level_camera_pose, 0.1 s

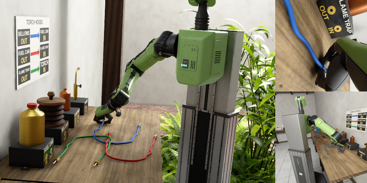R -151 559 1759, 8 84 54, -99 2 11, 0, tips 18 37 105, 19 58 106, 7 43 65, -10 41 57. Base. Camera 558, 1 21 98, 100 -6 0
R462640690508584554401502511000t500500500i500500500m500500500r500500500 B500500500

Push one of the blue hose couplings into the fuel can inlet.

R462638690507582557400504506000t501512494i502489494m500501499r500501498
